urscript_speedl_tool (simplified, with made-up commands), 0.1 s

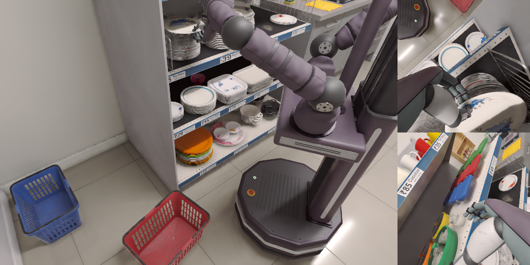R 327 151 1351, -91 3 41, 41 26 88, 114, tips 15 -24 137, 21 109 141, 4 109 141, -13 110 136, -28 111 118. L -20 470 1261, -57 26 78, -16 -97 21, 1, tips 15 -35 138, 21 -51 139, 4 -52 140, -13 -49 136, -28 -51 121. Camera 1542, 0 67 74, 100 0 0

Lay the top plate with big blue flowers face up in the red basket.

right: speedl(in_tool([0.000, 0.000, 0.000, 0.00, 0.00, 0.00]), a=5)
right: rq_move(0)
right: set_thumb([0.000, 0.000, 0.000])
right: set_index([0.000, 0.000, 0.000])
right: set_middle([0.000, 0.000, 0.000])
right: set_ring([0.000, 0.000, 0.000])
right: set_little([0.000, 0.000, 0.000])
left: speedl(in_tool([0.001, 0.025, -0.006, -0.40, 0.00, -0.01]), a=5)
left: rq_move(255)
left: set_thumb([0.001, -0.015, -0.008])
left: set_index([0.000, 0.000, 0.000])
left: set_middle([0.000, 0.000, 0.000])
left: set_ring([0.000, 0.000, 0.000])
left: set_little([0.000, 0.000, 0.000])
